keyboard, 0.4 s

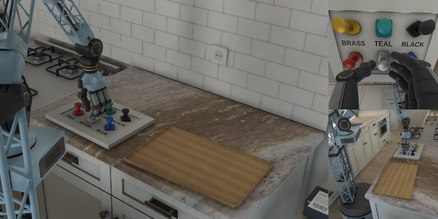R -276 928 1722, 1 100 -1, 76 -1 -65, 39, tips 0 -32 176, 30 28 178, 0 30 178, -30 28 178. Camera 1913, 1 47 88, 100 -2 0

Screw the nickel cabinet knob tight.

> a1 r1 s1 q46 j1 x2 thumb 0 1 0 index 0 1 0
